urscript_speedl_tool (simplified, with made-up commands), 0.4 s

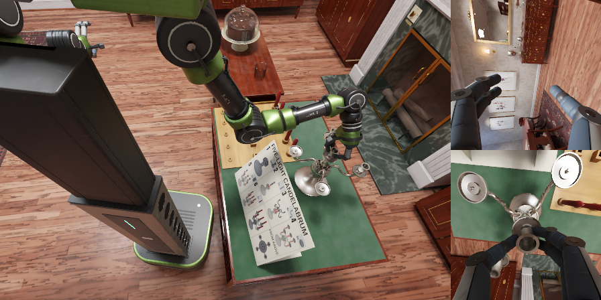R 446 762 473, -1 100 1, -36 -1 93, 19, tips 0 -18 144, 12 19 146, -12 18 146. L -559 585 926, -12 18 98, 2 98 -18, 80, tips 0 49 146, 12 -48 147, -12 -48 147. Base. Camera 1817, 2 85 53, 100 -2 0

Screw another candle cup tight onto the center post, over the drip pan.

right: speedl(in_tool([-0.001, -0.002, 0.000, 0.01, 0.00, 0.29]), a=5)
right: rq_move(213)
right: set_thumb([0.000, -0.043, 0.015])
right: set_index([0.000, 0.035, 0.010])
right: set_middle([0.000, 0.036, 0.013])
left: speedl(in_tool([0.001, 0.000, 0.001, 0.00, 0.00, 0.00]), a=5)
left: rq_move(93)
left: set_thumb([0.000, 0.000, 0.000])
left: set_index([0.000, 0.000, 0.000])
left: set_middle([0.000, 0.000, 0.000])
set_base([0.000, 0.000, 0.000])
